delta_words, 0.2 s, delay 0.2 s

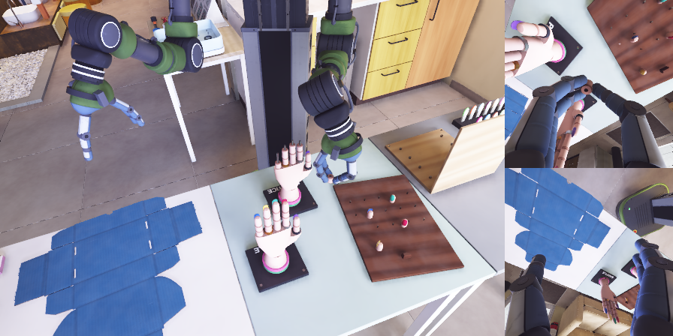R -378 439 576, 0 100 1, 57 0 82, 126, tips 0 -75 146, 12 74 147, -12 74 147. L 146 588 533, -9 99 6, 82 11 -56, 6, tips 0 12 145, 12 -11 146, -12 -11 147. Base. Camera 792, -7 71 70, 100 10 0

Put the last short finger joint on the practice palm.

R right 0 L left 95 up 50 away 45 tipaway 1 cw 13 close 6t500491496i500507497m500509497 B500500500
